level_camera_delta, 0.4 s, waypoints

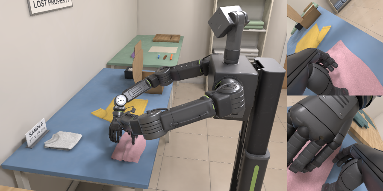R -143 782 1126, 1 100 -1, -20 -1 -98, 48, tips 13 9 104, 18 70 105, 3 70 105, -10 70 103, -23 72 92. L -58 783 1109, 1 100 0, -17 0 -99, 48, tips 13 -9 104, 17 -70 105, 4 -69 105, -10 -70 103, -23 -72 91. Base. Camera 821, 0 42 91, 100 1 0

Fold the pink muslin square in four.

R499524500500498500501t500500500i500500500m499500500r500500500l500500500 L499524500500501500501t500501500i500499500m500500500r500500500l500499501 B500500500
